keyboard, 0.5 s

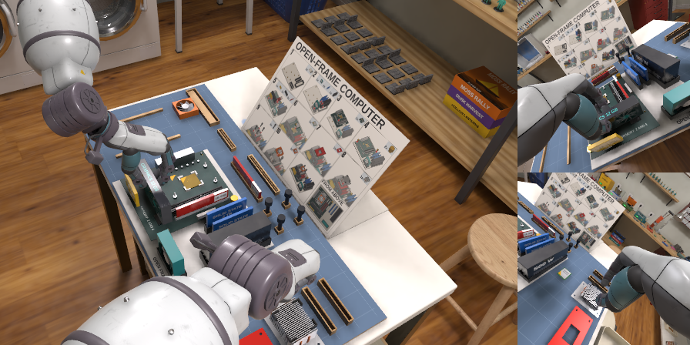R 100 743 385, 0 100 0, 73 0 68, 10, tips 21 36 154, 24 79 154, 9 54 93. L -178 820 691, 2 100 -3, -87 0 -50, 17, tips 22 -39 152, 33 -77 154, 9 -77 154. Camera 926, 6 75 66, 100 -8 0

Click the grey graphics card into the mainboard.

R> x1 L> f8 x15 thumb 0 0 1 middle 0 0 2
